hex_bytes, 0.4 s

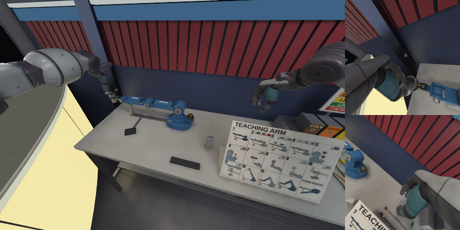R 411 311 449, 0 100 0, 7 0 100, 37, tips 21 29 153, 30 86 154, 5 87 154. L -490 387 792, 3 100 -1, 46 -2 -89, 9, tips 22 -40 153, 30 -72 155, 6 -68 154. Base. Head 3 39. Camera 1482, 0 63 78, 100 0 0

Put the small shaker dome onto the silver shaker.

800800800800800800B078008008008008008008008008008C16EA83B800800800FFF800800800800800800800800800800800800800800
